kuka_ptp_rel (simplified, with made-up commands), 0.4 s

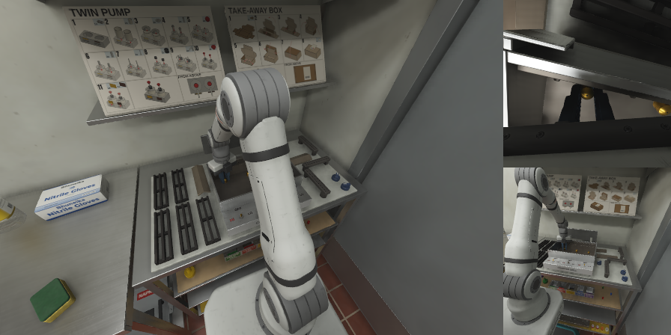R joints -5 26 110 0 45 164, 552 44 961, 0 0 -100, 37 -93 0, 16. Torso joints 505. Base. Camera 1 121 1542, 68 -25 -68, -35 -94 0

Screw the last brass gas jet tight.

PTP_REL {A1 -0.08, A2 0.00, A3 0.01, A4 -0.15, A5 0.01, A6 0.44}
GRIP(31.3)
